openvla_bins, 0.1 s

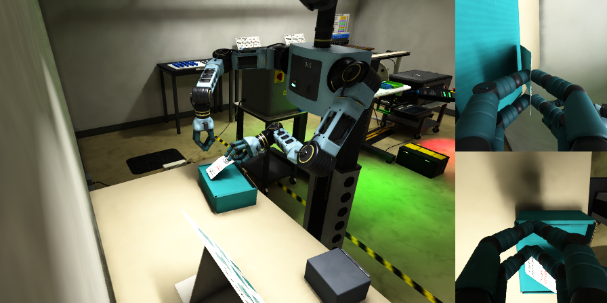R -100 -22 1204, 0 89 45, 94 -16 30, 0, tips 19 -2 129, 19 7 131, -19 5 132, -19 -4 131. L 8 26 1145, -88 46 -12, -34 -78 -53, 0, tips 18 6 131, 19 -7 130, -19 -6 130, -19 6 130. Base. Camera 689, -1 -89 -46

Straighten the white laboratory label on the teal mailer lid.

134 136 118 128 128 128 0 128 128 128 128 128 128 128 128 128 128 128 128 129 131 130 129 130 125 0 128 128 128 128 128 128 128 128 128 128 128 128 128 128 128
